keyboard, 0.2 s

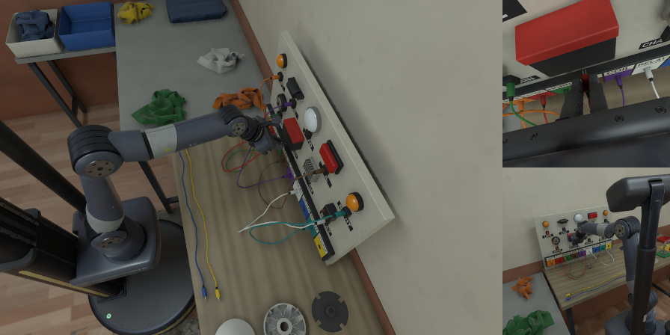R 124 733 538, 67 71 20, 28 1 -96, 12. Base. Camera 925, 4 86 52, 100 -4 0

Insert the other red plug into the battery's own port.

> d6 f12 w2 x12
